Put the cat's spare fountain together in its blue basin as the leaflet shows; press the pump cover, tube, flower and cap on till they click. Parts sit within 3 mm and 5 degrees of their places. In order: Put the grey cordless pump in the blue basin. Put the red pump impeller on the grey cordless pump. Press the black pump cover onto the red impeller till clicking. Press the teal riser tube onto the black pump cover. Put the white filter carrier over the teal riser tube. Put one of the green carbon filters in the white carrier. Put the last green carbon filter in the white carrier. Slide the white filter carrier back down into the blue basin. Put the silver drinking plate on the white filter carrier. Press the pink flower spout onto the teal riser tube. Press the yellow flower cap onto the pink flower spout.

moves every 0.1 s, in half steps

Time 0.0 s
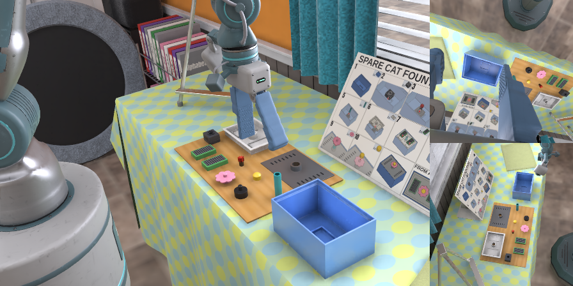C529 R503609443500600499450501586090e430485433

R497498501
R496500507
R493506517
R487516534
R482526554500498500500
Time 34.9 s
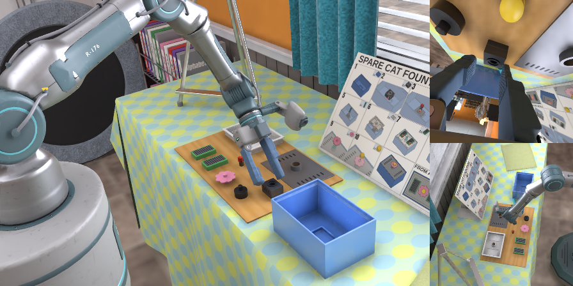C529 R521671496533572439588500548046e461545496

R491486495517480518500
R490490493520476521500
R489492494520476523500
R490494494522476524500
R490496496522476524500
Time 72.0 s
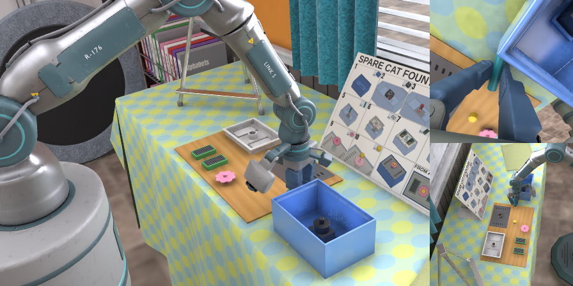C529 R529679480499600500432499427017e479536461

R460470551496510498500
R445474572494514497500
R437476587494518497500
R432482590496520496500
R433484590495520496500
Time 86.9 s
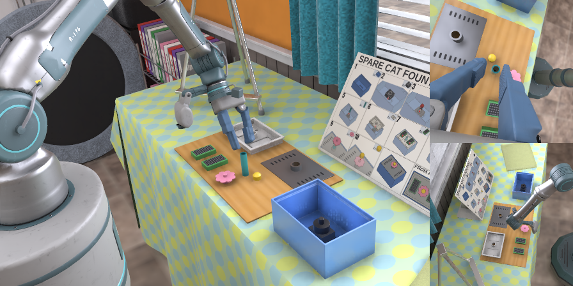C529 R497659519523586455412498452032e445531500

R500488500535500519500
R500492496536502518500
R502496492536502518500
R501502494534502516500
R502506496534500516500
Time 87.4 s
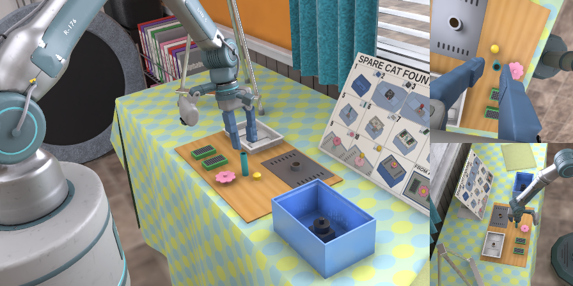C529 R497658518508598484412499452032e450520488

R501510498530500516500
R501510498526500514500
R498508499519502508500
hold
R498496499502500501500
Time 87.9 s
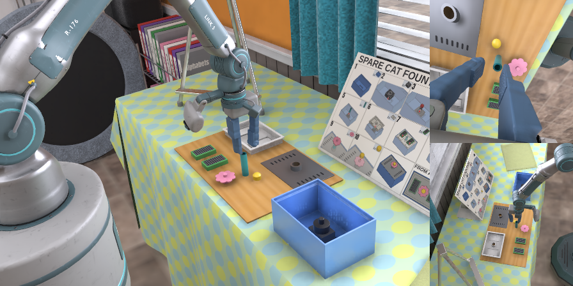C529 R497661518500600500412500452032e455519482

hold
hold
hold
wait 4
R496500495
R494506494
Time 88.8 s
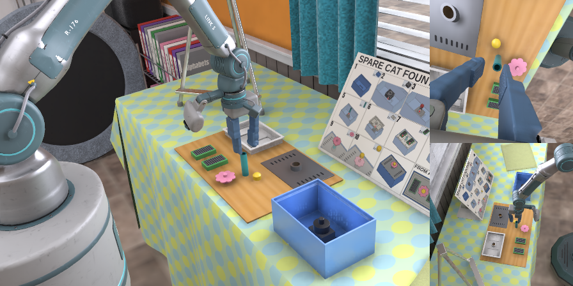C529 R497661518500600500412499452032e455519482

R494514494
R497520496
R499524497
R499528497
R499526497
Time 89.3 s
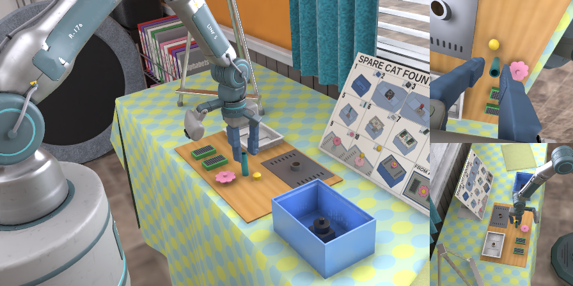C529 R496668518499600500412499452032e457523483

R500522500
R500514500
R501510498
R501504498
hold
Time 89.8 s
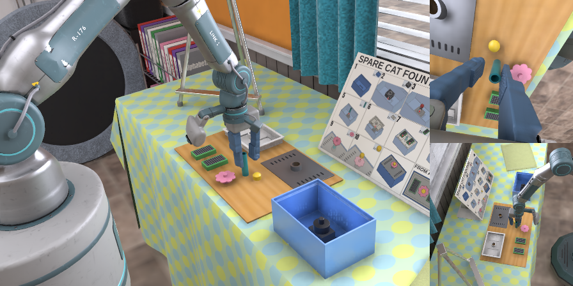C529 R497671518499600500412499452032e459526485

hold
R498498499500500500468
hold
hold
hold
hold
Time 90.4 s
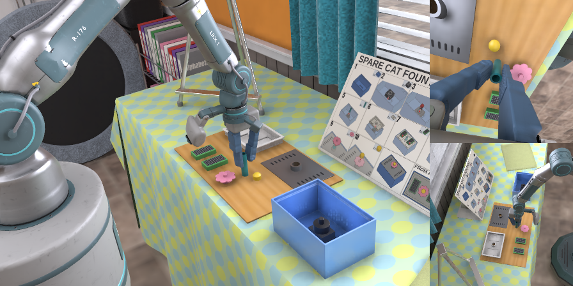C529 R497671518499600500412499452017e459526485

hold
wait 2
R502482496
R504464488
R515448467
R527444446
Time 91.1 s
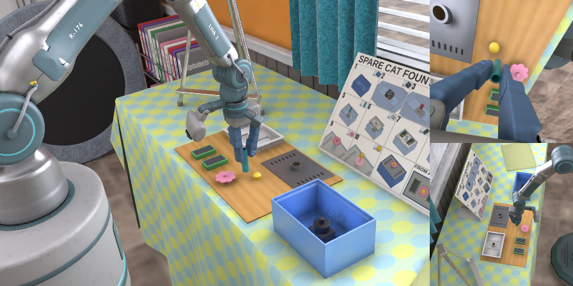C529 R498666515500600500412500452017e458522481

R540442426
R544446415
R548452408
R548456408
R549460406
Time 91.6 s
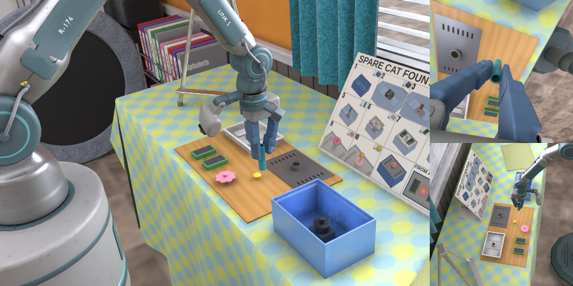C529 R510653494499600500412499452017e460512465

R549464406
R550468404
R552472403499500497500
R552478403
R551484402
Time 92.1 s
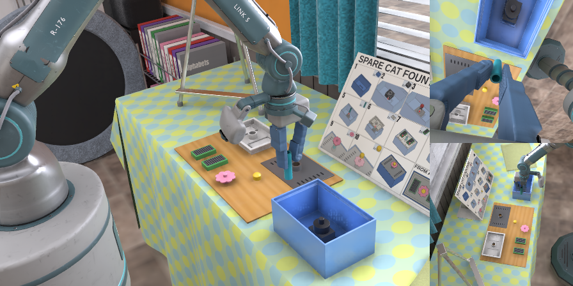C529 R522645471500600501412500452017e463509449

R549494402
R547508405
R541526420
R530540441
R515540467
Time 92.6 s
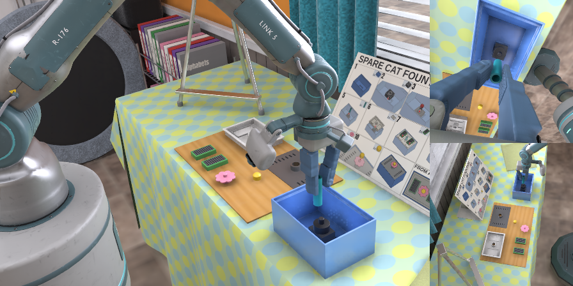C529 R535649446499600500412499452017e471515438

R505530487
R498514499
hold
hold
hold
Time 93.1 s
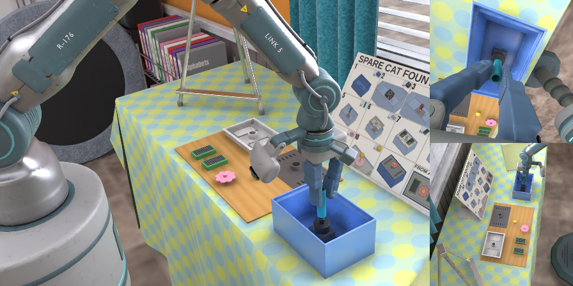C529 R536654444500600500412500452017e474517437

hold
hold
hold
R498498504
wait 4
R496498500
R496502500
